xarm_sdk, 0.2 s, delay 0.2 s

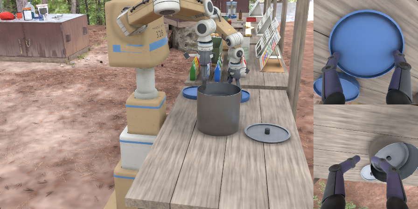R 344 -316 251, 0 0 -100, -8 100 0, 27, tips 0 -22 146, 0 21 146. L 456 226 27, -1 0 -100, 50 -87 -1, 126, tips 0 76 145, 0 -76 146. Base. Camera 486 -1758 722, -22 91 -36, 97 22 -3
right.set_servo_cartesian([343.8, -316.0, 250.7, 179.9, -0.1, -175.5])
right.set_gripper_position(180)
right.move_thumb(0.0, -22.0, 145.7)
right.move_index(0.0, 21.3, 146.4)
left.set_servo_cartesian([456.3, 226.4, 27.0, -179.7, 0.2, 30.0])
left.set_gripper_position(850)
left.move_thumb(0.0, 75.8, 145.3)
left.move_index(0.0, -75.8, 145.8)
base.move(0.0, 0.0, 0.0)

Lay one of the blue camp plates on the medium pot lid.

right.set_servo_cartesian([344.4, -316.0, 250.4, 179.9, -0.1, -175.5])
right.set_gripper_position(182)
right.move_thumb(0.0, -22.1, 145.6)
right.move_index(0.0, 20.6, 146.2)
left.set_servo_cartesian([455.7, 226.0, 21.7, -178.5, 0.1, 30.0])
left.move_thumb(0.0, 88.7, 137.1)
left.move_index(0.0, -88.3, 137.1)
base.move(0.1, -0.1, 0.0)
